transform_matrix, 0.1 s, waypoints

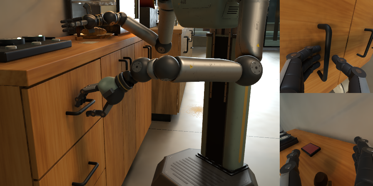R 494 -514 977, 99 -4 -13, -5 -100 -7, 126, tips 0 -75 145, 23 74 147, 0 74 147, -23 74 147. L 647 62 729, 58 -59 -57, -40 40 -82, 26, tips 0 22 145, 23 -22 147, 0 -22 147, -23 -22 147. Camera 962 888 1019, -52 -81 -27, -84 54 -1
right matrix: 0.131 -0.050 0.990 0.494 -0.077 -0.996 -0.040 -0.514 0.988 -0.071 -0.134 0.977; gripper: 0.126; thumb: 0.000 -0.075 0.145; index: 0.023 0.074 0.147; middle: 0.000 0.074 0.147; ring: -0.023 0.074 0.147
left matrix: -0.713 -0.397 0.578 0.647 -0.701 0.404 -0.588 0.062 0.000 -0.824 -0.566 0.729; gripper: 0.026; thumb: 0.000 0.022 0.145; index: 0.023 -0.022 0.147; middle: 0.000 -0.022 0.147; ring: -0.023 -0.022 0.147

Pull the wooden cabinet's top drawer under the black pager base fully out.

right matrix: 0.130 -0.050 0.990 0.494 -0.076 -0.996 -0.040 -0.514 0.989 -0.070 -0.133 0.977
left matrix: -0.711 -0.403 0.576 0.647 -0.703 0.403 -0.586 0.061 0.004 -0.822 -0.570 0.729; gripper: 0.022; thumb: 0.000 0.020 0.145; index: 0.023 -0.019 0.147; middle: 0.000 -0.019 0.147; ring: -0.023 -0.019 0.147
